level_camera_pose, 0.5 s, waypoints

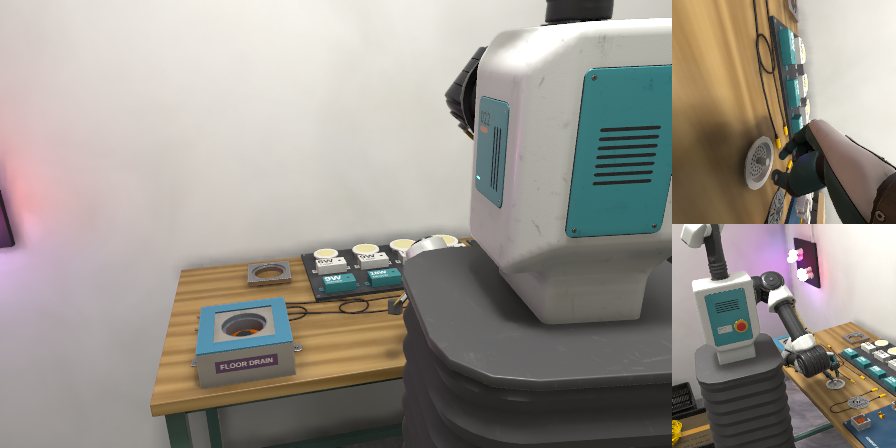R 205 513 930, 57 77 29, -45 0 89, 7, tips 15 31 125, 16 63 126, 6 44 74, -10 40 66, -22 39 60. Base. Camera 1384, -1 34 94, 100 4 0
R551628483557577529455500589007t500500500i500500500m500500500r500500500l500500500 B500500500

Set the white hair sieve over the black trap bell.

R551635482
